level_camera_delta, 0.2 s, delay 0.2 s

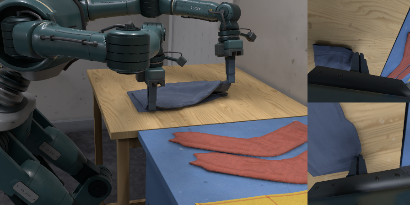R 2 394 1071, 1 100 1, 25 1 -97, 3. L 253 347 1198, 7 97 -25, 16 -26 -95, 2. Base. Camera 1212, 1 34 94, 100 -2 0

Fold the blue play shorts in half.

R490476517499500500499 L497488513501498500498 B500500500
